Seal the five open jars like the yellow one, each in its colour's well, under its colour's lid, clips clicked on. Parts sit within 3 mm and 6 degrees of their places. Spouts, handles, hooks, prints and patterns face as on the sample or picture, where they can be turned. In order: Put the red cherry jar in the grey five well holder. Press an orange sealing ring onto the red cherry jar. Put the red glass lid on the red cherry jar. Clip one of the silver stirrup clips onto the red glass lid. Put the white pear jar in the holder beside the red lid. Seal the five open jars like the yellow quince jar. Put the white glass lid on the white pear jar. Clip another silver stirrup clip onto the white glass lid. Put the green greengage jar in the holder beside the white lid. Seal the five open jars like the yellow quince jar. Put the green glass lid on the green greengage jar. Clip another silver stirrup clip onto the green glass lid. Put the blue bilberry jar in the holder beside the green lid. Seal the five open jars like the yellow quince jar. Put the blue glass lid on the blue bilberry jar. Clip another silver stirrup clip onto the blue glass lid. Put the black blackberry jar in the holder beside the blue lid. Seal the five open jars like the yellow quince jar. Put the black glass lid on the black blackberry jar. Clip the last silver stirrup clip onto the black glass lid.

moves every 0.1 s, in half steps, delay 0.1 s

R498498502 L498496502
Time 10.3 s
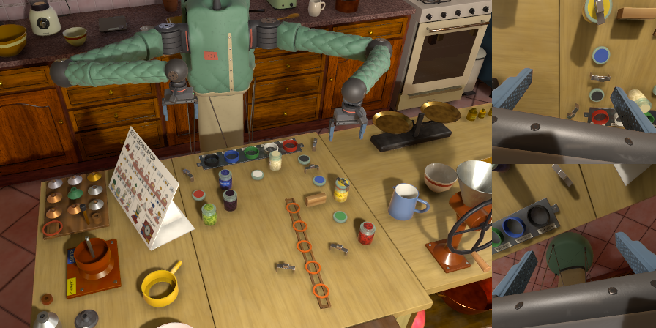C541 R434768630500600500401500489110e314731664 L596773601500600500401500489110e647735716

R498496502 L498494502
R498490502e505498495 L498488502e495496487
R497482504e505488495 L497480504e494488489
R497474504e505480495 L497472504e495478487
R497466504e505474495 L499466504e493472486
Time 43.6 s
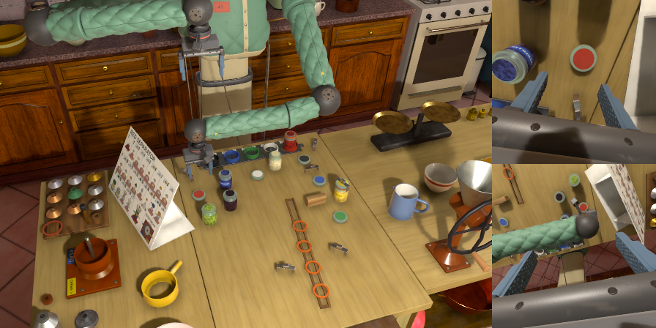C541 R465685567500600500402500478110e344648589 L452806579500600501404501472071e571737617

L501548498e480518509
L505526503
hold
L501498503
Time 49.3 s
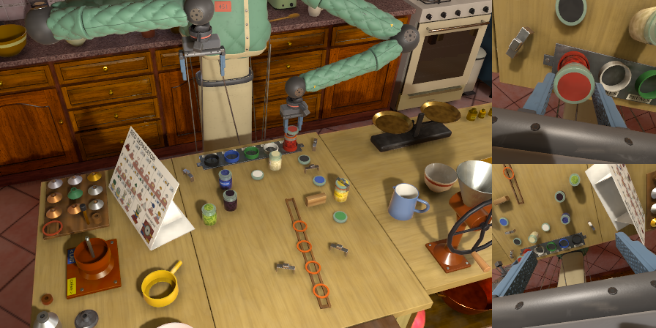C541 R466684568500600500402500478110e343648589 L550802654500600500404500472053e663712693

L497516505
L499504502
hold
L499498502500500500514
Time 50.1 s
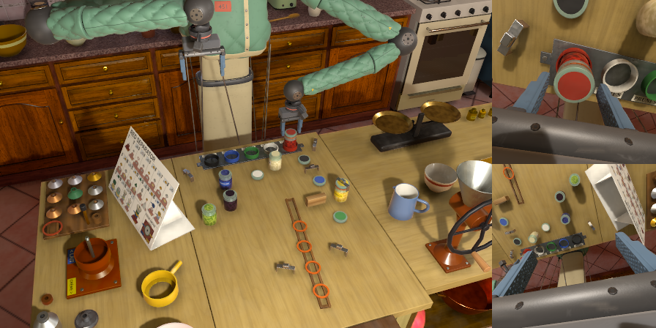C541 R466685568500600500402500478110e343648589 L549805654500600500404500472067e662713693

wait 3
L501498503
hold
L498498503
hold
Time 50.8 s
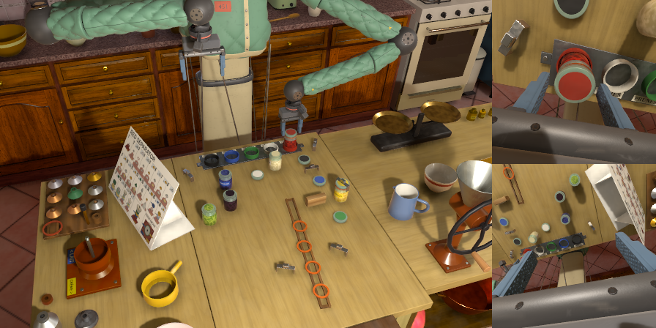C541 R466685568500600500402500478110e343648589 L549805654500600500404500472067e662713694

hold
hold
L503480502500498500500
L511460502500490500500e511476502
L529454502498468499500e521464523
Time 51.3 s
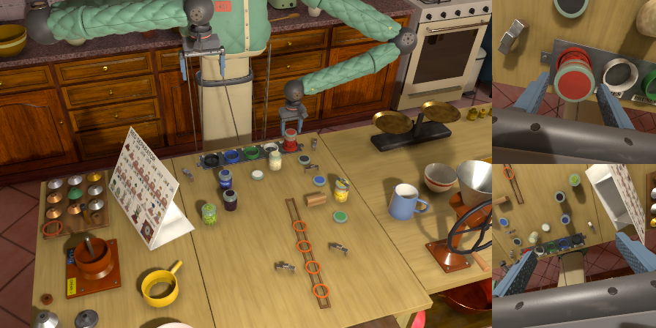C541 R466685568500600500402500478110e343648589 L550803654500600500404500471067e664711694

L549464505498448499469e528458549
L567480507500432500500e531456567
L574496507500426500500e527458569
L577506506500424500500e523458567
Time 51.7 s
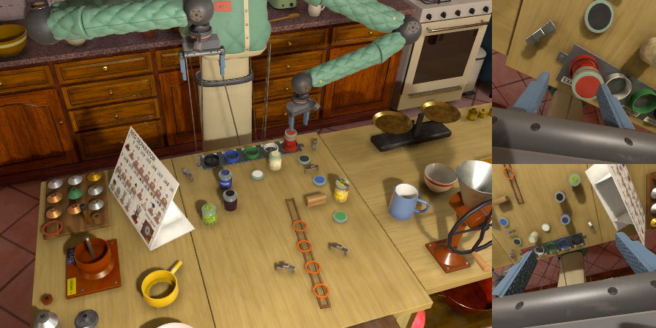C541 R466685568500600500402500478110e343648589 L561797655500600500423500436048e670702708

L573510504500426500500e519460560
L563534505500434500500e509478541
L553554503500444500500
L531558503500466500500
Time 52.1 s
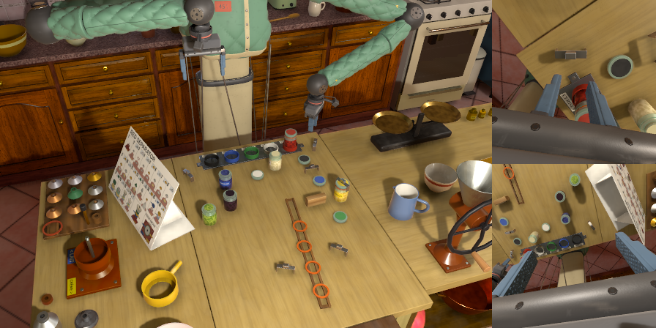C541 R466684568500600500402500478110e343648589 L575802656500600500464500407036e672696718

L513544501498486499500
L499522502
L496506502
hold
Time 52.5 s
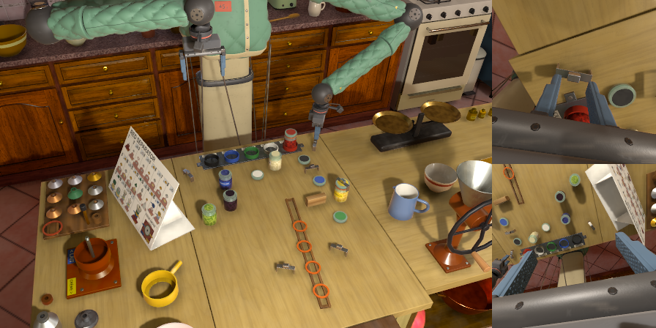C541 R466685568500600500402500478110e343648589 L579810656500600500475500403036e672698719

hold
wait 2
L496496500
hold
hold
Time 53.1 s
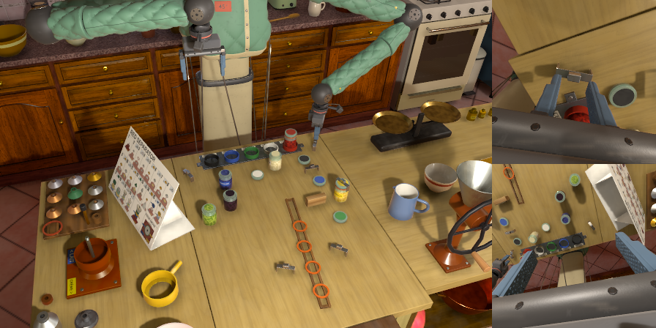C541 R466684568500600500402500478110e343648589 L578810656500600500474500403036e672699719

L499498502
hold
L498500503
L495516504500498500500
L495532504
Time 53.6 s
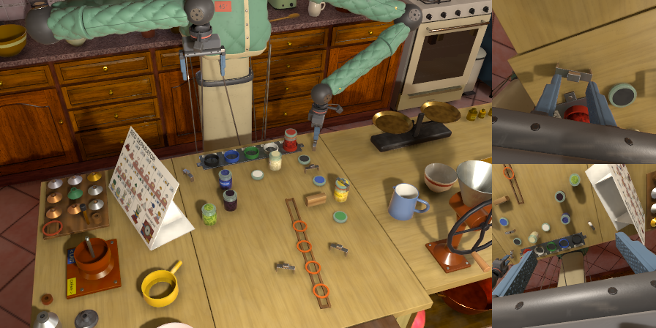C541 R466684568500600500402500478110e343648589 L578812656500600500475500403036e671699718

L496540502500498500500
L496536502500498500464
L496522502
hold
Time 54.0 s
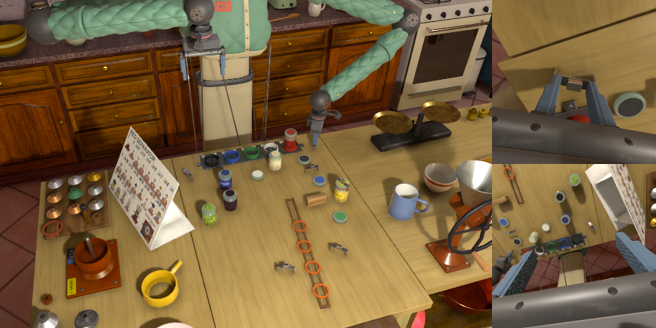C541 R466685568500600500402500478110e343648589 L578819656500600500476500403036e670704717

hold
hold
hold
L499494502
L499478502
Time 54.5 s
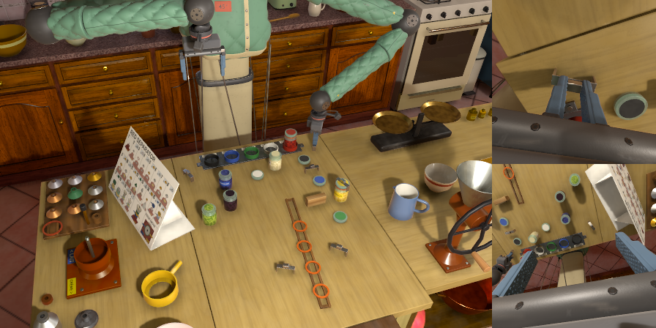C541 R466684568500600500402500478110e343648589 L578819656500600500476500403020e670704717

L497456501
L496422500500502500500e512464500
L491398499500508500500e513456501
L473386497500526500500e511462490
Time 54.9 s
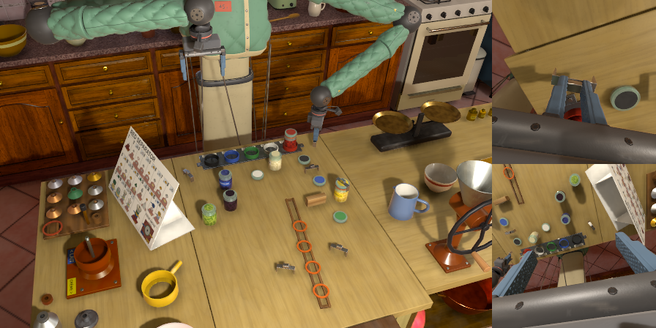C541 R466685568500600500402500478110e343648589 L577808656500600500475500403020e672696719

L453398496501548498500
L437426491501564498500
L428456490500574500500
L425472490500578500500
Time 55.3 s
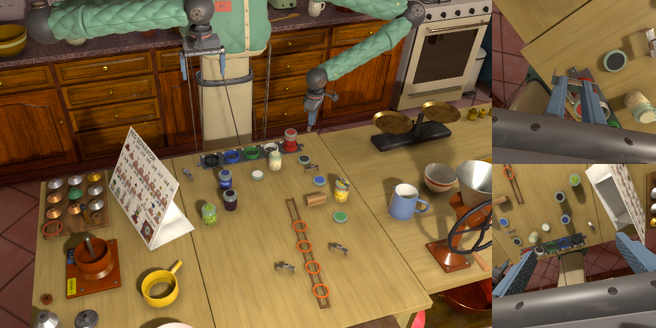C541 R466684568500600500402500478110e343648589 L568790654500600500442500419020e671697711

L428476490500576500500e477534414
L432492492500570500500e473534412
L440510493500560500500
L460526496500540500500
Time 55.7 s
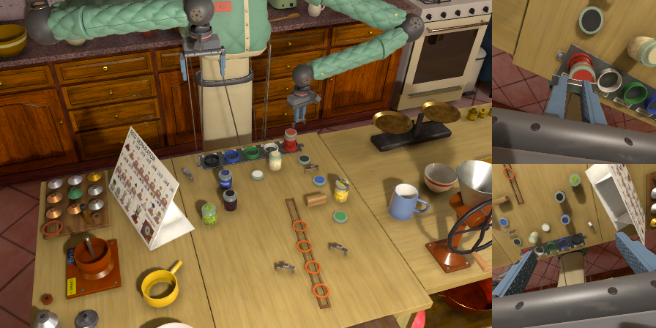C541 R466685568500600500402500478110e343648589 L553787652500600500409500459020e666705695

L481532500500518500500
L493524503500506500500
hold
hold
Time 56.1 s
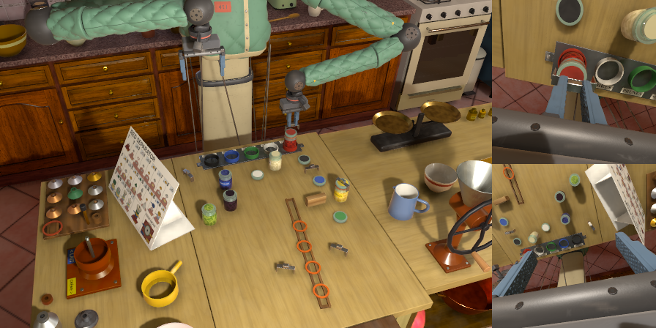C541 R466685568500600500402500478110e343648589 L549793651500600500404500472020e664708692

hold
L498510511
L494522520500502500500
L495530518
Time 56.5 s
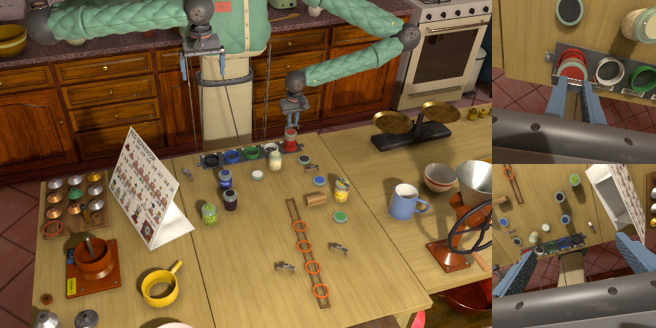C541 R466685568500600500402500478110e343648589 L550793652500600500404500472020e664709693

L497532508
L499534502
L499534502
L499532502e494508491
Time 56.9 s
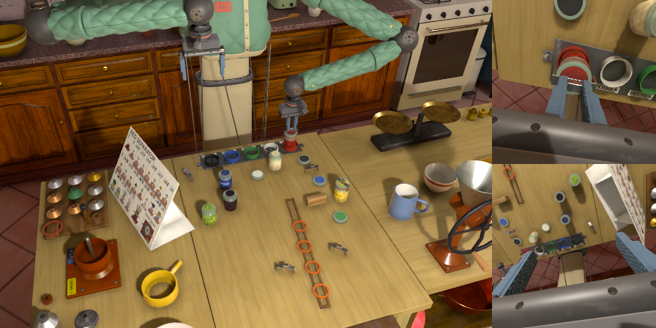C541 R466685568500600500402500478110e343648589 L549802654500600500404500473020e663713694

L499528502
L499530502
L501528503
L501518503
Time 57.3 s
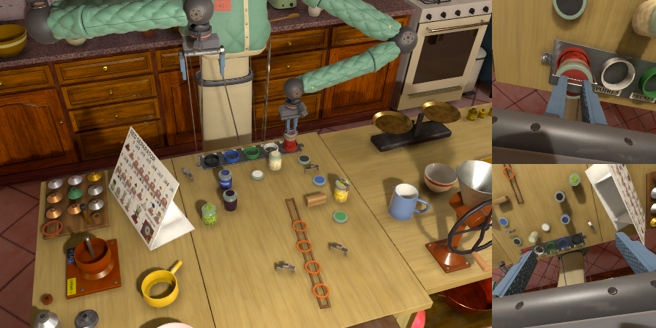C541 R466685568500600500402500478110e343648589 L549803654501600500404501473020e663712693

L501506503
L501494503
L501484503
L498482503
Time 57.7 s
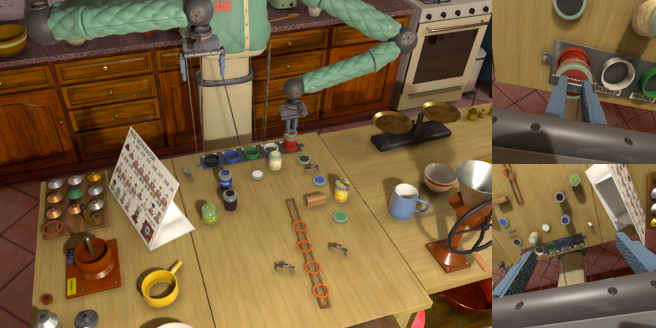C541 R466685567500600500402500478110e343648589 L549803654500600500404500473020e663712693

hold
hold
hold
hold
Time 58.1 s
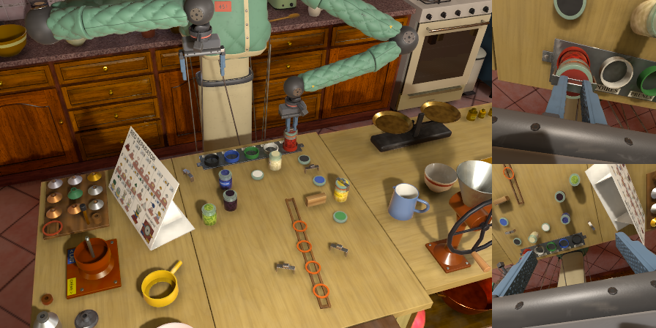C541 R466684568500600500402500478110e343648589 L549801654500600500404500473020e663712694

L501504503
L501508503
L501506503
L499502502
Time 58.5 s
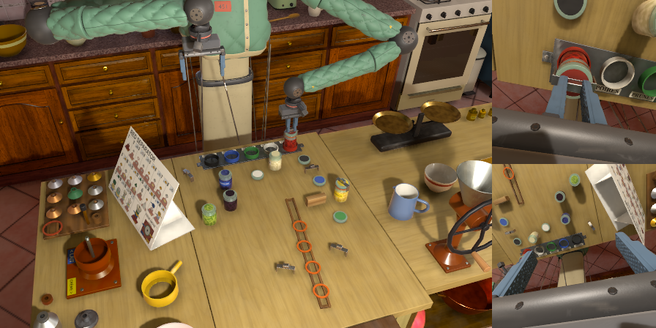C541 R466685568500600500402500478110e343648589 L549802654500600500404500473020e663712694

hold
L498498503500500500516
hold
hold
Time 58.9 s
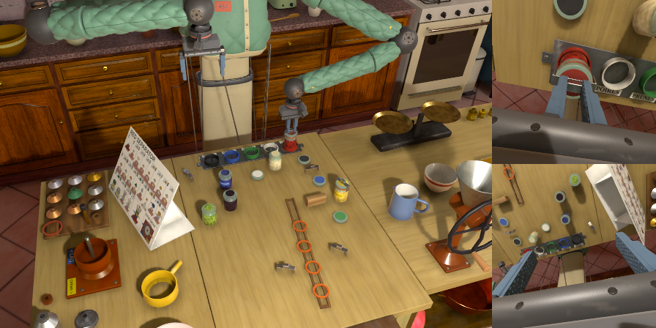C541 R466684568500600500402500478110e343648589 L549803654500600500404500473020e663712694

hold
hold
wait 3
L501498503
hold
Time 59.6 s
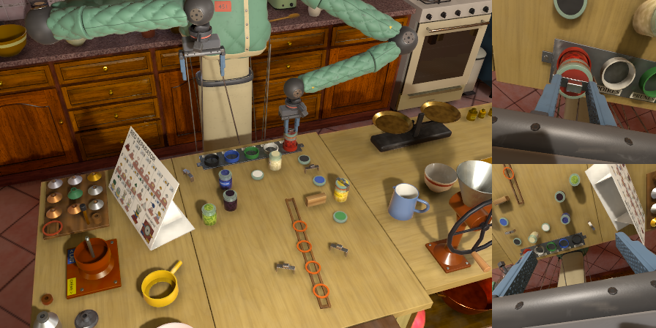C541 R466685568500600500402500478110e343648589 L549802654500600500404500473036e663712694

hold
hold
L497478501500498500500
L491458492500492500500
L473448464500474500500e488502456
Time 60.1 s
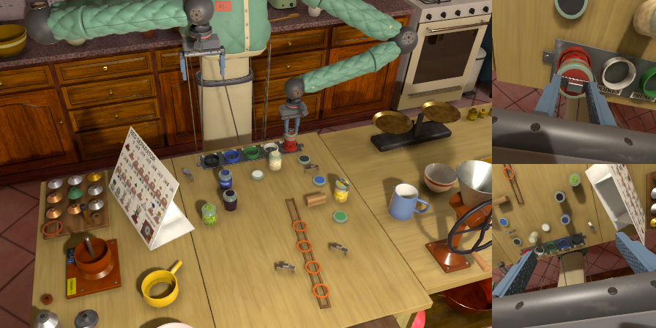C541 R466685568500600500402500478110e343648589 L549800654500600500404500472036e663711694

L453454437500454500540e470524428
L437476410498436499540e449550413
L426502396500426500538e433568412
L429522400500426500500e426572422
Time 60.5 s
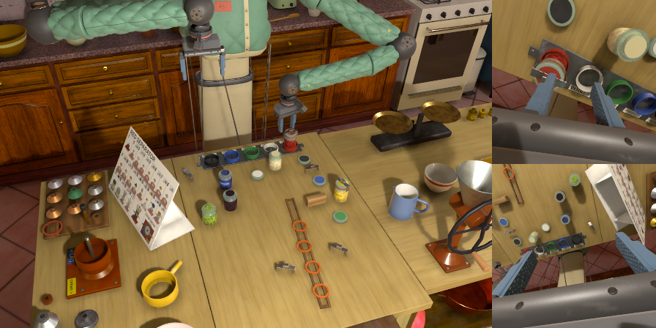C541 R466685568500600500402500478110e343648589 L539793639500600500421500439071e654721678

L438530415500436500500
L457534444498456499500
L480532473497478501500
L495522492497492501500
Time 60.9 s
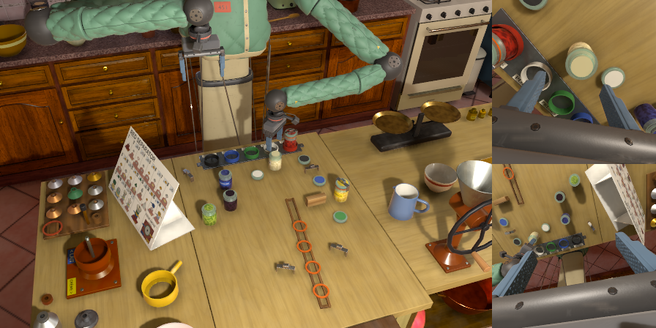C541 R465685567500600500402500478110e343648589 L528800623500600501450501413076e643731670

hold
hold
L502498501500500500500
L500500500500498500500
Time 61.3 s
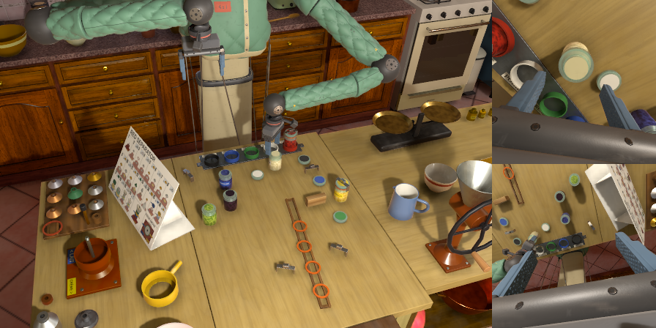C541 R466684568500600500402500478110e343648589 L527802623500600500452500412076e643732670

L503502499500492500500
L508506498500484500500
L517516496500474500500
L519528496500468500500e501510517
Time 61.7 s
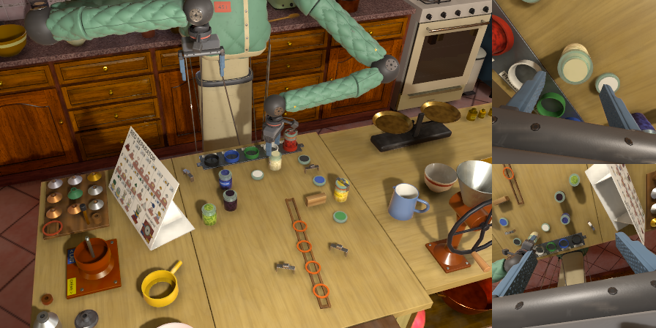C541 R465685567500600500402500478110e343648589 L528803622500600500457500410076e643733671

L513544499500476500500e496514514
L506554499e490518508
L501550503e488518504
L501534503498500499460e493512500
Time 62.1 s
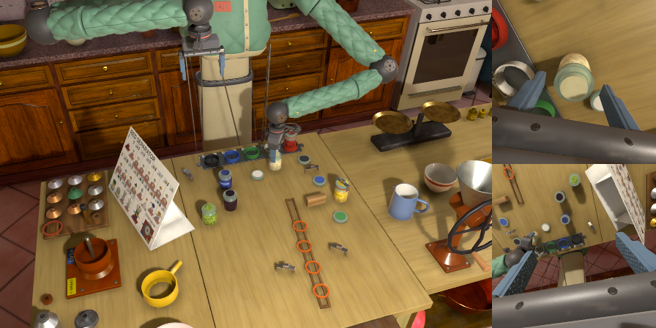C541 R466684568500600500402500478110e343648589 L530812621500600501472501404076e642736675

L501516503498500499460
L499504502500500500460
L500498500499500502460
L501494503499500502490
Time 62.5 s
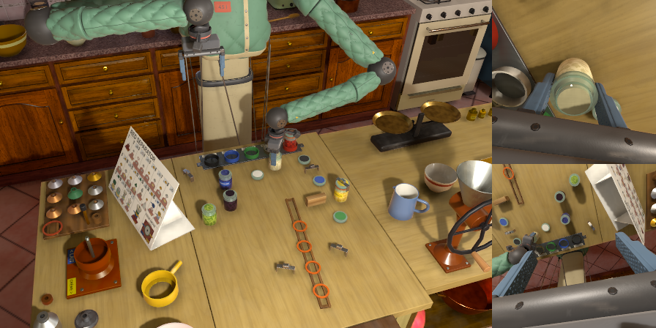C541 R466685568500600500402500478110e343648589 L530817621500600500472501404054e641738676

L501480503500500500490
L500460504500504500490
L499440516500520500500
L498430532500538500500e519462481
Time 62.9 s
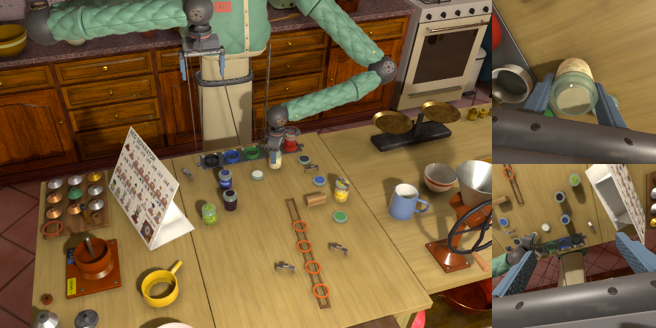C541 R466685568500600500402500478110e343648589 L530811621500600500470500405054e643735675

L497450546500556500500e519460481
L496482554500568500500e514468485
L496500559500572500500e509478489
L497504557500572500500e509478489
